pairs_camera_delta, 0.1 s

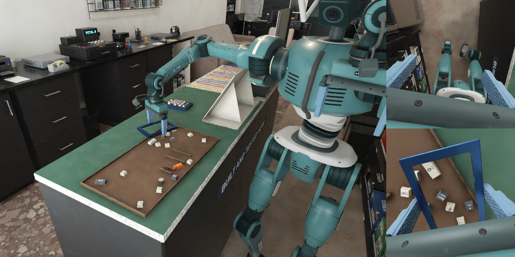R -159 -8 1124, -2 88 48, -64 -38 67, 102. L 334 -19 553, -2 88 48, -72 -35 61, 110. Base. Camera 1440, 2 -88 -48

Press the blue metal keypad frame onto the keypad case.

R: position x=+13 y=-35 z=+56 rotation rx=-0.2 ry=+10.1 rz=+5.5 grip=-12 | L: position x=+0 y=-1 z=+0 rotation rx=-0.1 ry=+0.0 rz=+0.1 | base forward=+0 left=+0 turn_left=+0.0
